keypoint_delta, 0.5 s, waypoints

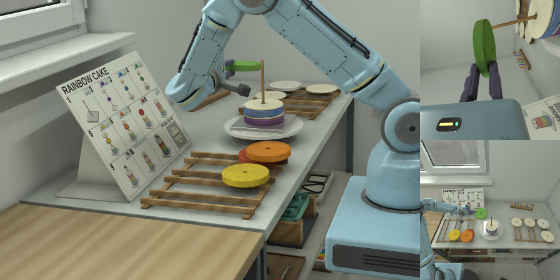R 32 345 1586, 54 -1 84, 0 100 2, 18. Base. Camera 570, -2 31 95, 100 5 0

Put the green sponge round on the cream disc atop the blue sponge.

R558470563499513501498504499 B500500500
